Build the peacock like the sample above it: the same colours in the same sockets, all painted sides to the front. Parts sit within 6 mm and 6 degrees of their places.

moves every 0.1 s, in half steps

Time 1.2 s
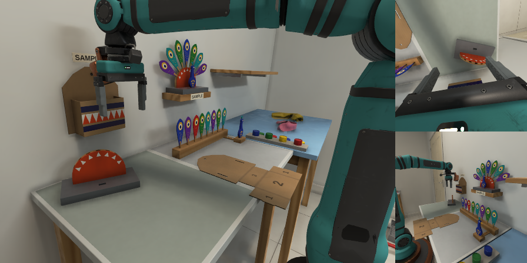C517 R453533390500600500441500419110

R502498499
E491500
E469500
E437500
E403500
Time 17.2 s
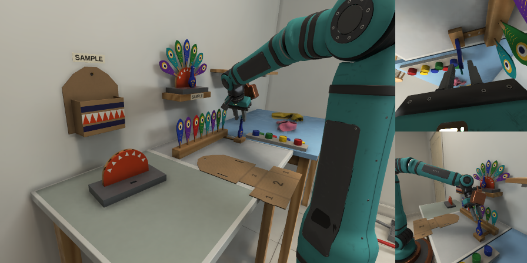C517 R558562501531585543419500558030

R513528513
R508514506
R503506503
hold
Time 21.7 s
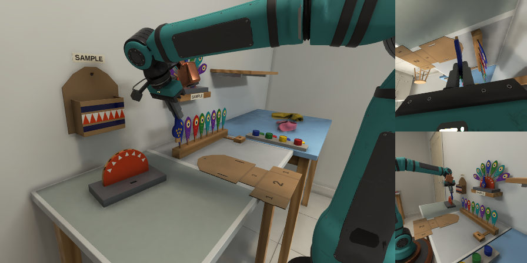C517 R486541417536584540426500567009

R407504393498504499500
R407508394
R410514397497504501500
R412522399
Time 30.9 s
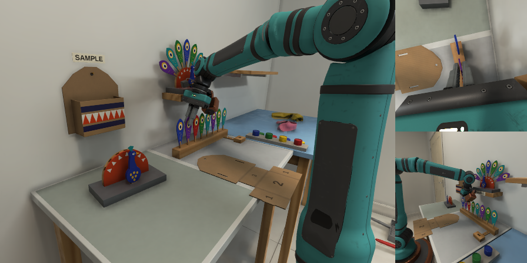C517 R494557458471593478420489558005

hold
R497498499503500501500
hold
hold
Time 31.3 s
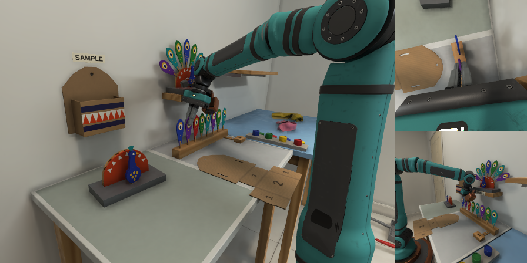C517 R494557457472593477419490558004

hold
R497496499
R499490498
R499480498
R501466497
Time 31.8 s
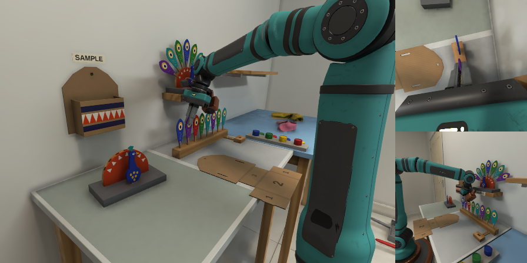C517 R494556457473594478419491558004

R501454497
R503450496
R503452496
R501464497
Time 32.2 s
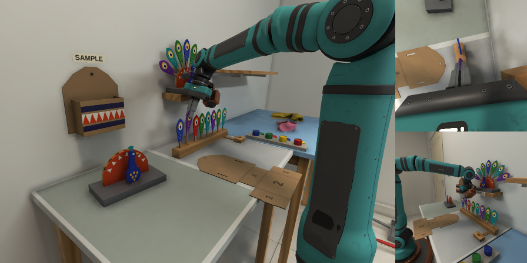C517 R495550457473594478419490558002

hold
hold
hold
hold
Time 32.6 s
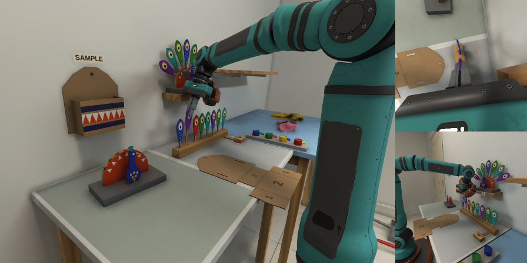C517 R494548457471593479420488558002

R510490484
R518482469
R518474446504500498500
R509472430506502495500
